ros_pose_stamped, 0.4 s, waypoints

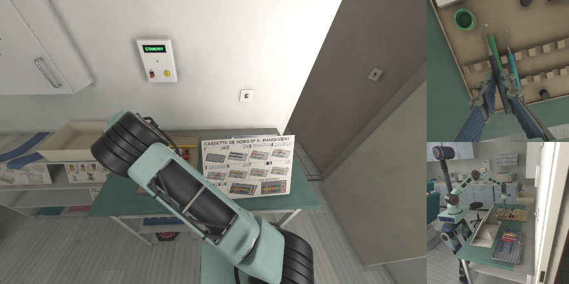R 465 424 76, 0 0 -100, -1 -100 0, 10. Base. Camera 2 132 682, 72 -3 -69, -4 -100 0
pose: {position: {x: 0.4654, y: 0.4235, z: 0.0760}, orientation: {x: 1.000, y: -0.003, z: 0.000, w: 0.001}}
gripper: {position: 0.0100}
base: {forward: 0.0000, left: 0.0000, turn_left: 0.000}

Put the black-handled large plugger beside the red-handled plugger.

pose: {position: {x: 0.5518, y: 0.2879, z: 0.0938}, orientation: {x: 1.000, y: -0.003, z: -0.002, w: 0.002}}
gripper: {position: 0.0072}
base: {forward: 0.0000, left: 0.0001, turn_left: 0.000}
